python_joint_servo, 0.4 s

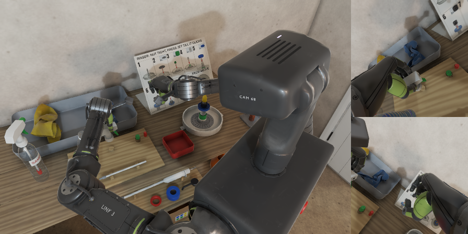R joints 69 49 -70 120 20 -85 76, 554 -204 1047, 40 -7 -91, 90 -17 41, 13, tips 17 28 106, 18 67 108, 6 44 74, -10 40 66, -21 39 60. L joints 74 10 -72 62 53 -61 33, 643 -20 953, -2 -6 -100, -93 36 -1, 22, tips 16 -27 124, 22 -64 125, 3 -64 125, -12 -63 121, -27 -61 109. Torso joints 452. Base. Camera -39 350 1694, 48 -55 -68, -75 -67 1
right.servo_j([1.201, 0.858, -1.222, 2.103, 0.355, -1.481, 1.327])
right.gripper.move(0.013)
right.move_thumb(0.017, 0.028, 0.106)
right.move_index(0.018, 0.067, 0.108)
right.move_middle(0.006, 0.044, 0.074)
right.move_ring(-0.010, 0.040, 0.066)
right.move_little(-0.021, 0.039, 0.060)
left.servo_j([1.286, 0.169, -1.258, 1.088, 0.919, -1.063, 0.567])
left.gripper.move(0.022)
left.move_thumb(0.016, -0.027, 0.124)
left.move_index(0.022, -0.064, 0.125)
left.move_middle(0.003, -0.064, 0.125)
left.move_ring(-0.012, -0.063, 0.121)
left.move_little(-0.027, -0.061, 0.109)
torso.move(0.452)
base.move(0.000, 0.000, 0.000)

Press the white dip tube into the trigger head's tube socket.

right.servo_j([1.176, 0.765, -1.250, 2.085, 0.307, -1.546, 1.371])
right.gripper.move(0.012)
right.move_index(0.017, 0.067, 0.107)
right.move_middle(0.006, 0.043, 0.075)
right.move_ring(-0.010, 0.040, 0.065)
left.servo_j([1.245, 0.385, -1.109, 1.373, 1.166, -0.994, 0.453])
left.gripper.move(0.007)
left.move_thumb(0.017, -0.058, 0.112)
left.move_index(0.021, -0.044, 0.118)
left.move_middle(0.004, -0.054, 0.121)
left.move_ring(-0.012, -0.058, 0.120)
